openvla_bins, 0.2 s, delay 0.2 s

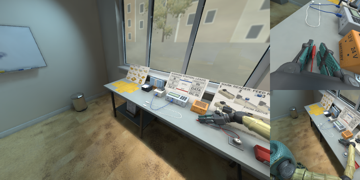R 574 253 777, -66 28 70, 60 -37 71, 23. Base. Camera 624, 0 -88 -48

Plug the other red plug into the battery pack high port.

128 128 128 128 128 129 0 128 128 128
